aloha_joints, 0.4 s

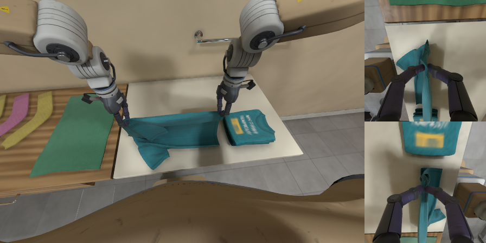R joints 118 22 -121 106 -65 21 -9, 375 -204 975, -5 -1 -100, -100 0 5, 0, tips 0 -10 144, 0 7 144. L joints 118 17 -120 104 -63 22 -5, 376 176 977, -4 0 -100, 100 1 -4, 0, tips 0 9 144, 0 -7 144. Torso joints 526. Base. Head -7 57. Camera 90 -9 1381, 53 -7 -84, -12 -99 0
[2.058, 0.302, -2.100, 1.822, -1.103, 0.380, -0.085, 0.00, 0.000, 0.009, 0.144, 0.000, -0.007, 0.144, 2.057, 0.385, -2.108, 1.855, -1.130, 0.362, -0.151, 0.00, 0.000, -0.010, 0.144, 0.000, 0.007, 0.144, 0.526, 0.000, 0.000, 0.000, -0.122, 1.002]

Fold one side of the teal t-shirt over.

[1.965, 0.254, -2.157, 1.654, -1.059, 0.339, -0.189, 0.00, 0.000, -0.011, 0.132, 0.000, 0.022, 0.125, 1.961, 0.331, -2.159, 1.682, -1.084, 0.319, -0.249, 0.00, 0.000, 0.011, 0.132, 0.000, -0.023, 0.125, 0.526, 0.000, 0.000, 0.000, -0.122, 1.002]
